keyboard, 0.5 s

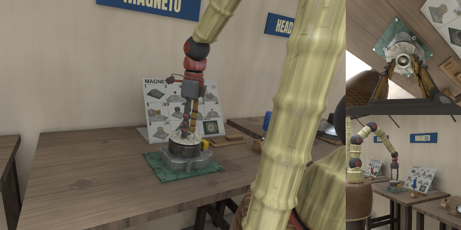R 77 269 702, 0 100 0, 33 0 94, 47. Base. Camera 405, 3 30 95, 100 -10 0

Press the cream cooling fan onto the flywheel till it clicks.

> d1 f19 s1 x11
